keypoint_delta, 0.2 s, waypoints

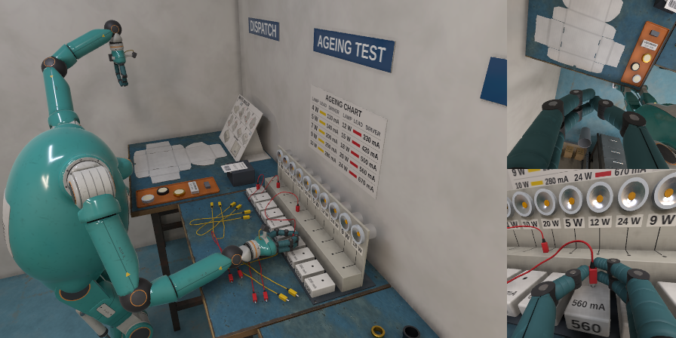R 110 758 983, 87 4 49, 49 -2 -87, 6, tips 0 -11 144, 12 11 146, -12 13 146. L -617 357 1641, 0 100 0, 54 0 -84, 0, tips 0 6 145, 12 -3 146, -12 -3 146. Base. Camera 824, -2 45 89, 100 3 0

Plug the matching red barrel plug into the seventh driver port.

R500502500503500495497500505t500508496i500493498m500492497 L500500500503500496498500504t500498499i500501499m500501499 B500500500
